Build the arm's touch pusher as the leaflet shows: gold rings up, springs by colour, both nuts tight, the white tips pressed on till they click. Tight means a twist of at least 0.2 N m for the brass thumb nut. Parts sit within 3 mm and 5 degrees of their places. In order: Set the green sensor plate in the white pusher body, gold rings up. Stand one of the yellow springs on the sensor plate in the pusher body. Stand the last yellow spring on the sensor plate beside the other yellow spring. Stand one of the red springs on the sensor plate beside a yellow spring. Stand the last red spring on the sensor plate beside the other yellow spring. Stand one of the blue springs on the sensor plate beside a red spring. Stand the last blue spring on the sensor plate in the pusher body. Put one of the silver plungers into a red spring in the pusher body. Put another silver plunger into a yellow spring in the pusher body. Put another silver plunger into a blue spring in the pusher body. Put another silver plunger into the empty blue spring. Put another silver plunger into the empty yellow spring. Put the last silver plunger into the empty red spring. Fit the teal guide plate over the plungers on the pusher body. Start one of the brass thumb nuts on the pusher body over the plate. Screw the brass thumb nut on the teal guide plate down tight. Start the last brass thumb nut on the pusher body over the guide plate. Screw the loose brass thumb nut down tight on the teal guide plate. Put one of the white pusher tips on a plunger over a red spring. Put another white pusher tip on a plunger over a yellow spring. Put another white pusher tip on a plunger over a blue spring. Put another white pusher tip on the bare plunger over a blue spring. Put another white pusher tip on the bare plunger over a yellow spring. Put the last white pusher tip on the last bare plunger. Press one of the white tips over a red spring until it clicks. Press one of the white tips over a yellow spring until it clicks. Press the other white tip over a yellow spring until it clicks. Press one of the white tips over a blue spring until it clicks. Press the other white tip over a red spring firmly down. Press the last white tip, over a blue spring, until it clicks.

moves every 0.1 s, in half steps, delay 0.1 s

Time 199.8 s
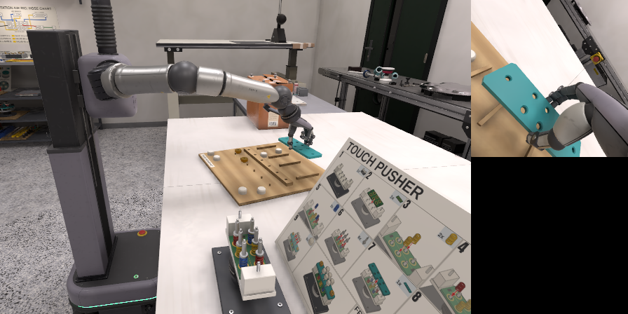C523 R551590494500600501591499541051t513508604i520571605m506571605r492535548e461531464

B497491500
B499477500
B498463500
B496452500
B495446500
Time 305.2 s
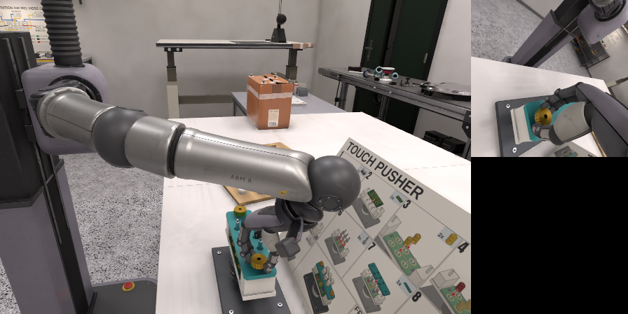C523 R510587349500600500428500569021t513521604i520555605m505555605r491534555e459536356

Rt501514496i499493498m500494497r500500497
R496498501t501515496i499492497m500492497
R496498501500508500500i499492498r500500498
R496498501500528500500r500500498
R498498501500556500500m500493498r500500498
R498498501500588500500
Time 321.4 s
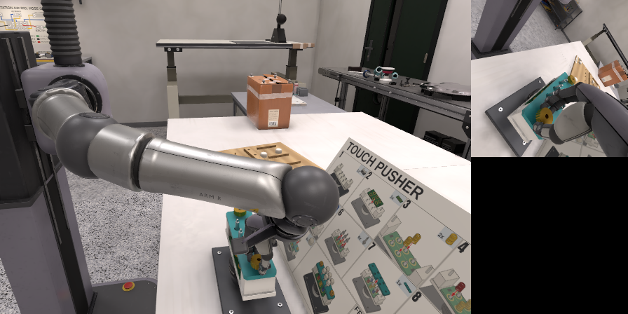C523 R510587349500600499485501599020t512523604i520555605m505556605r491535549e443537344

R499498503502628499500t502514496m500493498r500501498
R499498503502628499500
R498498501502628499500
R500498500501626497500
R500498500499622498500e429508491
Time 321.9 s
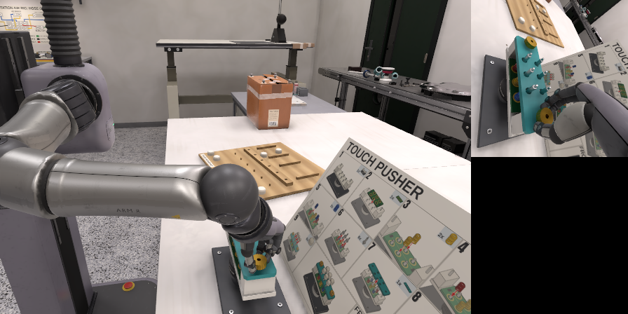C523 R509587349499600500575501566020t512524604i520555605m505557605r491536547e419544336

R500498500499618498500
R498500501499616498500
R500498500499616498500
R499498498500622500500
R499498498498626501500t503512497i498491498
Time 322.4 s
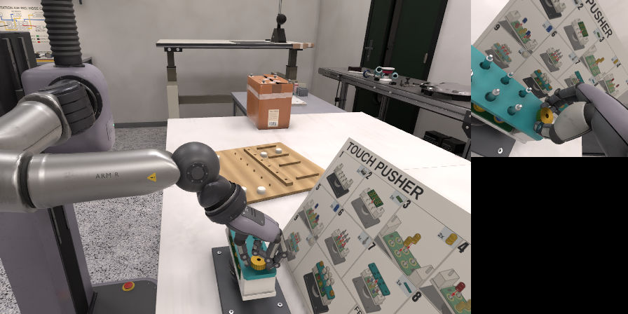C523 R510587349500600501598500481020t512524604i520555605m505557605r491536547e414543335

R499498498498628501500
R497498499498630501500
R497498499498630501500
R497498499496624501500
R498498501496604501500
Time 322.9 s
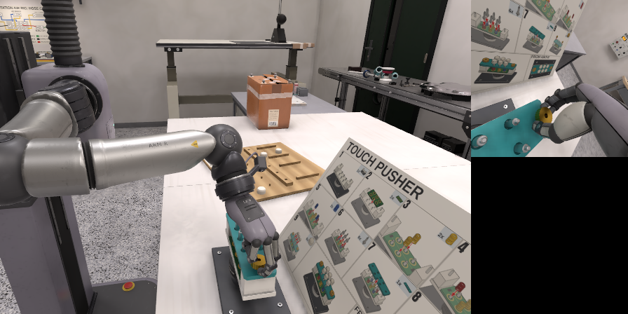C523 R510587349500600502538502408020t515523604i520555605m505556605r491536547e433540339

R496498501498578501500t499514496
R496498501498546501500
hold
hold
hold
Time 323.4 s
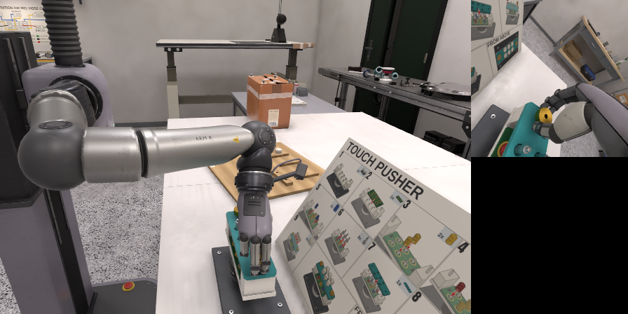C523 R510587349500600500493500400020t514523604i520555605m505556605r491536547e442538343

Rt500513496i499493498m500495498
Rt500506499i500497499m500498499
Rt500499500i500501500m500501500
Rt500498500i500502500m500502500
Rt500497500i499503500m500503500
Rt500497500i499504500m500504500
Rt499496500i500505500r500499503
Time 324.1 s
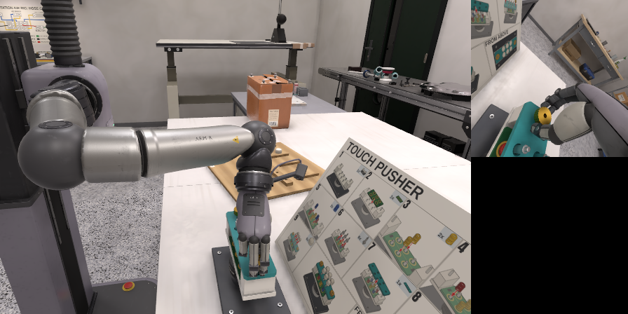C523 R509587349500600500493500400027t514519605i520558605m505559605r491536547e441538343

Rt499498500m500502500r500499504
Rr500500505
Rt499500500m500501500r500499505
Rr500499504
Rr500499503
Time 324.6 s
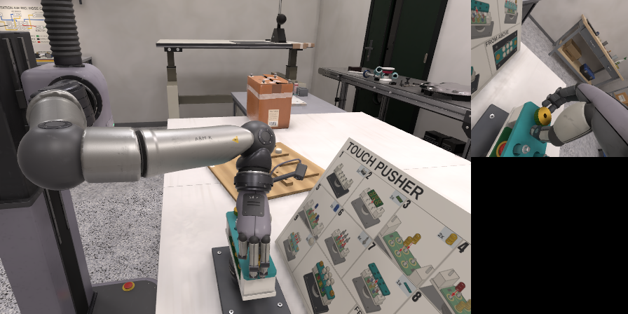C523 R510587349500600500494500400032t513517605i520562605m505561605r491534554e441538343

hold
R498498501500482500500
R498498501500458500500
R498498501500426500500
R499498503500400500500
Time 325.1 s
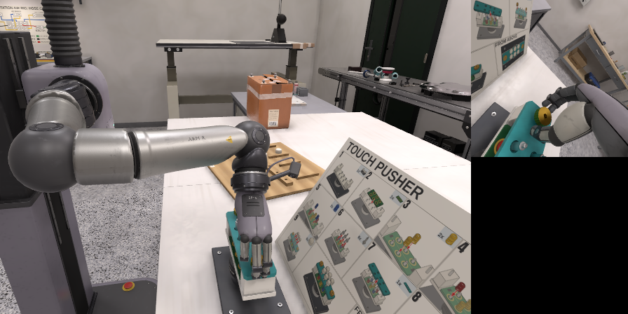C523 R510587349500600500516500401032t513517605i520562605m505562605r491534555e436539341

R499498503499382498500
R499498503501374497500
R498498501499372498500e407514482
R498498501499372498500
R498498501499376498500
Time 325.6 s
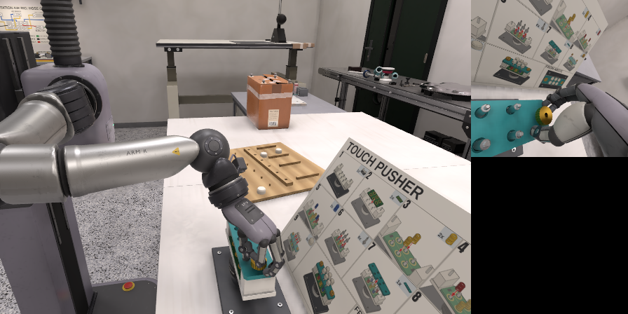C523 R509588349499600500590501456032t513517605i520562605m505562605r491534555e416542336

R500496500501380497500
R502496499501382497500
R503496501501384497500
R503498501501382497500
R503498501501378497500
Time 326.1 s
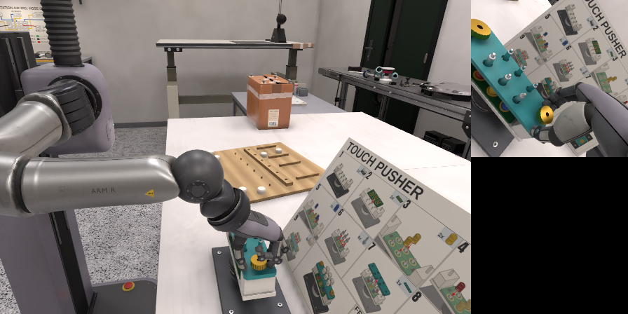C523 R509588349499600500589501545032t513517605i520562605m505562605r491534555e416543336

R501498502501374497500
R501496504501372497500
R501496504499372498500
R501496504499372498500
R501496504499372498500
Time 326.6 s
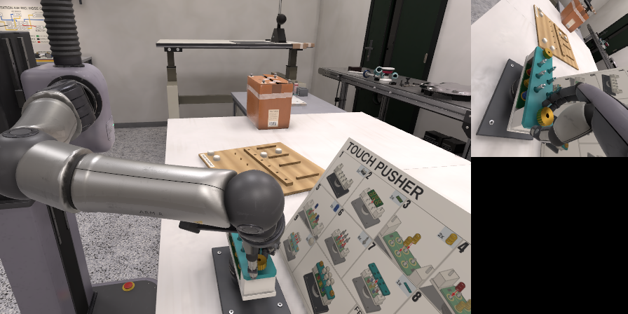C523 R509587349500600500512500599032t513517605i520562605m505562605r491534555e438538341

R499498504500372500500
R499498504498380501500
R499500503498398501500
R498498501498424501500
R496500501498456501500
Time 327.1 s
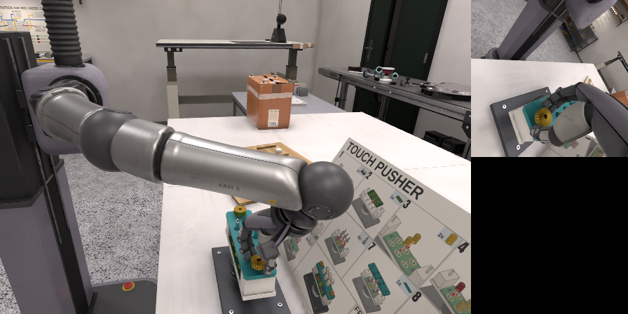C523 R510587349501600501433500575032t513517605i520562605m505562605r491534555e458536355

hold
hold
R498498501
hold
Rt500506500i500494500m500496500
hold
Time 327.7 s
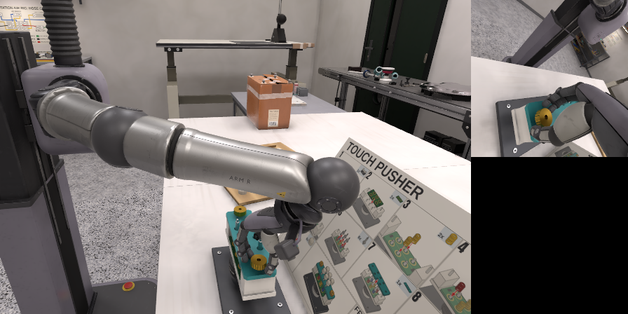C523 R510587349501600500427500569030t513518605i520561606m505561605r491534555e459536356

Rt500505500i500494500m500496501
Rt500500499m500496501
Rt500505499m500499500
Rt501511497i499496498m500498498r500500498
Rt501516496i499494498m500495497
Rt501516496i499494498r500500498
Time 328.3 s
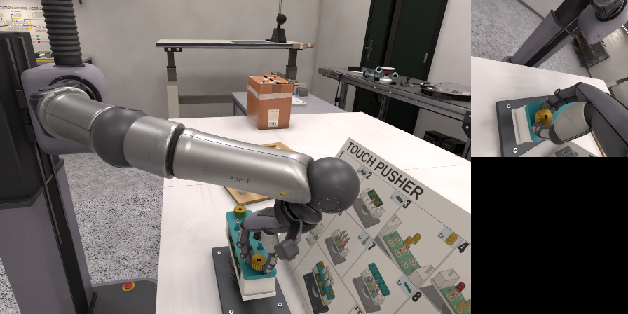C523 R510587349501600500428500569021t513522604i520555605m505557605r491534554e459536356

Ri499493498m500494498r500500498
Rr500500498
R497498503500510500500r500500498
R497498503500532500500r500500498
R497498503500560500500e467508467
R499498503500590500500r500501498
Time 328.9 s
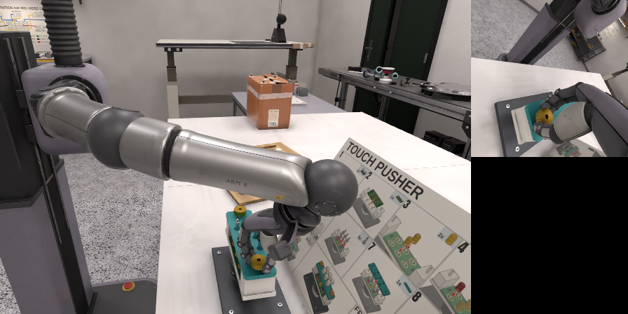C523 R510588349501600500440500580020t512523604i520554605m506556605r491534550e456536353

R499498503500612500500
R498498501502624499500
R498498501502628499500t503515495r500501498
R499498503502628499500
R499498503502628499500
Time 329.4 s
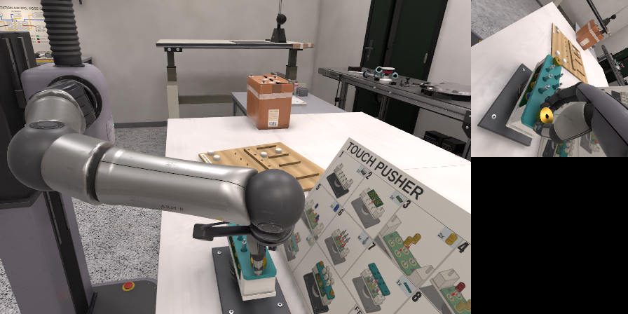C523 R510588349500600499528501596020t512524604i520555605m506557605r491536547e434539340

R499498503502628499500
R499498503502626499500e407520482
R498498501501622497500
R498498501499618498500
R500498500499618498500
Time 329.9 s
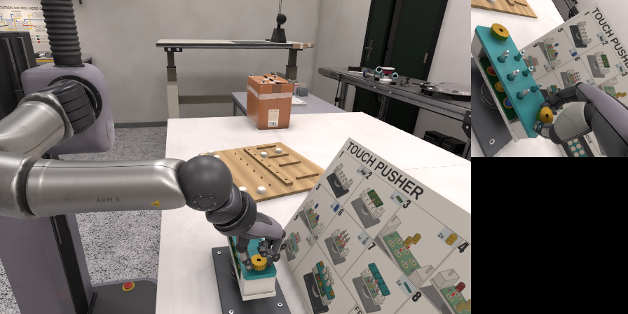C523 R509588349499600500595501531020t513524604i520556605m506557605r491536547e414543335

R500498500499618498500t502513497i498491498r500501500
R500498500499620498500
R500498500500624500500
R500498500498628501500
R499498498498630501500
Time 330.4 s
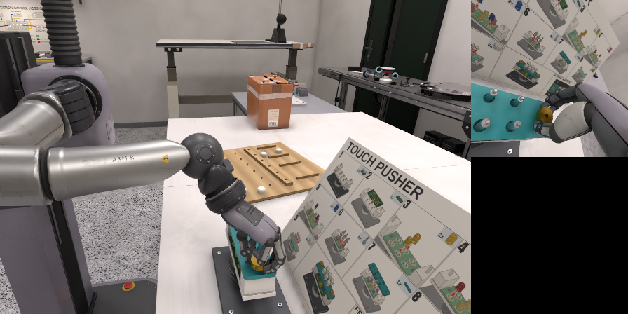C523 R510588349500600502581501442020t513524604i520556606m506557605r491537547e419542336

R499498498497628499500
R497498499497626499500
R497498499498610501500
R496498499498588501500
R496498501498556501500
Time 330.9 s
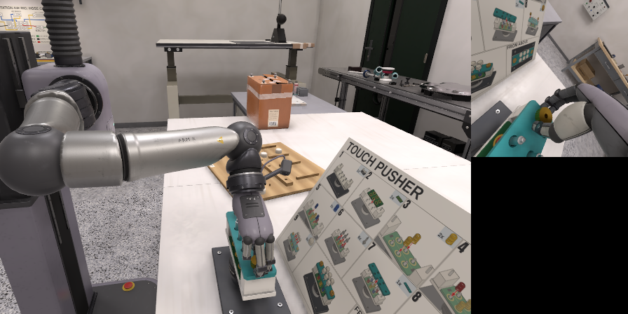C523 R510588349501600501506501400020t514523605i520555605m506556605r491537547e439539342

Rt500514496i499493498m499496499
Rt499513496
hold
R496498499
Rt500510497i499495498m500497499
Rt500504499i500498499m500499499
Rt500499500i500501500m500501500
Rt500498500i500502500m500502500
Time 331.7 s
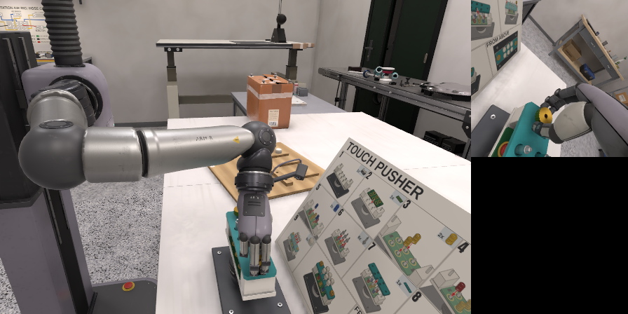C523 R510588349501600500493500400021t514522605i520556605m505556605r491537547e441538343

Rt500498500i500503500m500504500
Rt500497500i500504500m500505500
Rt499496500i500504500r500498503
Rt499497500r500499504
Rt499499500r500499504
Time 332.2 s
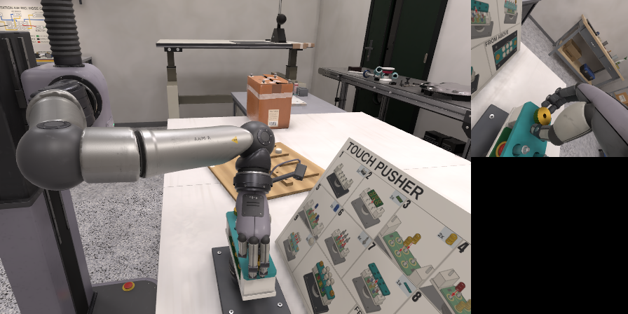C523 R509588349500600500494500400031t514517605i520561605m505561605r491535549e441538343

Rr500499505
R499498503500498500500
R499498503500478500500r500499503
R501498502500452500500
R500498500500420500500
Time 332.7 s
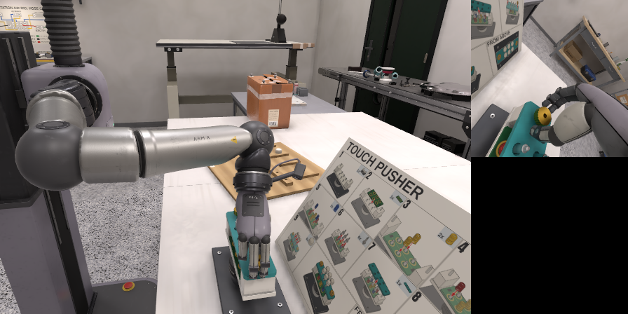C523 R510588349500600500501500400032t513517605i520561605m505562605r491534555e439538342

R498498501500396500500
R496498501500380500500
R497498503499374498500
R499498503499372498500e412514484
R501498502499372498500
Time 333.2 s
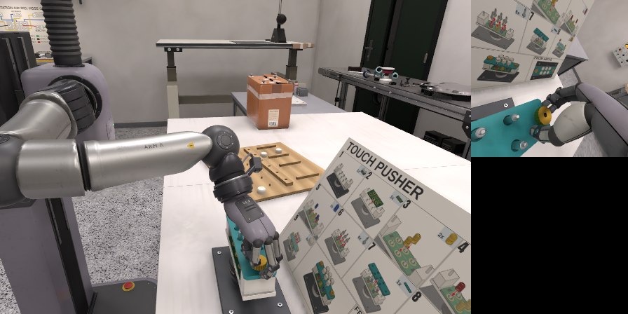C523 R509588349499600501576501435032t513517605i520561605m505562605r491534555e419542336

R500498500501376497500
R500496500501380497500
R502496499501384497500
R502498499501384497500
R503498501501382497500
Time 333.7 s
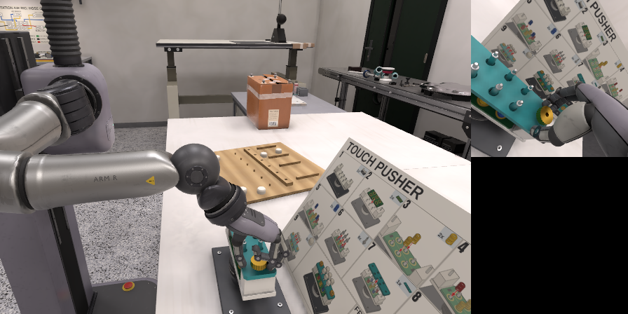C523 R509588349499600500597501523032t513517605i520561605m505562605r491534555e414543335

R501498502501378497500
R501496504501374497500
R501496504501372497500
R501496504499370498500
R501496504499372498500
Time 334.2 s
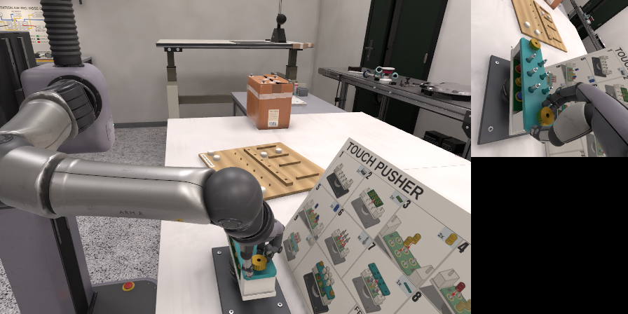C523 R509588349500600500537500593032t513517605i520561605m505562605r491534555e434539340

R501498504499372498500
R499498503500372500500
R499498503500382500500
R499498503498402501500e570502556
R499498503498432501500
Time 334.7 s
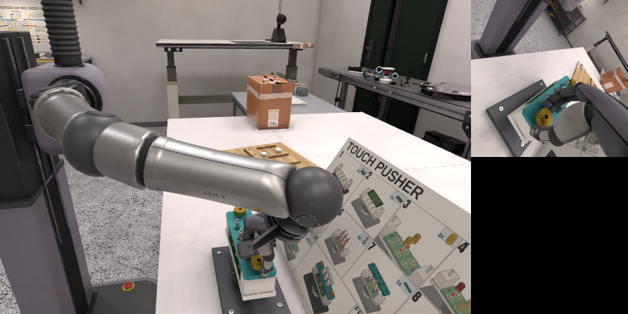C523 R510587349501600501445500584032t513517605i520561605m505562605r491534555e456536354

R497500503498462501500
hold
hold
R498498501
hold
